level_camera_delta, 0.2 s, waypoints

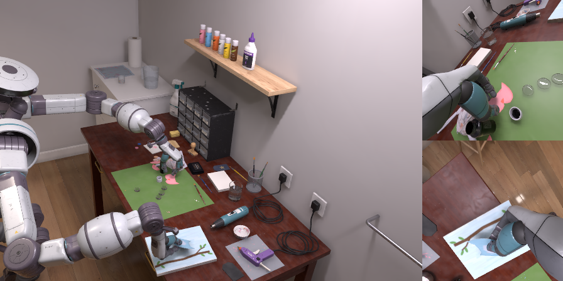R -46 1160 1107, 55 55 63, -36 84 -41, 0, tips 21 46 154, 25 64 155, 9 55 79. L -127 1179 1653, -13 99 2, -99 -13 7, 21, tips 21 -37 153, 30 -79 155, 6 -79 154. Camera 1976, 4 51 86, 100 -8 0

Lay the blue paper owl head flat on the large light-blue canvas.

R500501499501500499501t501513496i502489497m500500500 L500500500500500500501t499500500i500500500m500500500
